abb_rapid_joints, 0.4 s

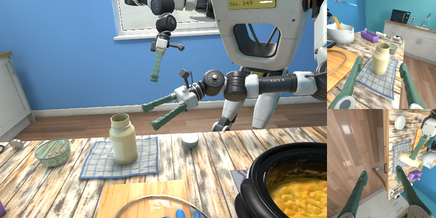R joints 133 46 -110 133 -64 -31 -145, 548 -234 960, 52 14 -85, 56 69 46, 90. L joints 77 16 -74 87 13 -39 -129, 757 -41 912, 85 -43 -31, -45 -89 0, 118. Torso joints 422. Camera 1137 413 1234, -62 -64 -45, -69 72 -5
T_ROB_R: MoveAbsJ [132.7,46.5,-109.8,133.2,-64.1,-30.7,-144.6], vmax, fine, tool0;
T_ROB_R: g_MoveTo 90.3;
T_ROB_L: MoveAbsJ [76.6,16.5,-74.5,86.6,12.6,-38.9,-128.6], vmax, fine, tool0;
T_ROB_L: g_MoveTo 117.8;
Set_torso [421.7];

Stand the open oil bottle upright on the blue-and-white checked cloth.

T_ROB_R: MoveAbsJ [132.8,46.4,-109.9,133.2,-64.2,-30.7,-144.4], vmax, fine, tool0;
T_ROB_L: MoveAbsJ [76.6,16.8,-74.4,87.4,12.6,-39.4,-128.7], vmax, fine, tool0;
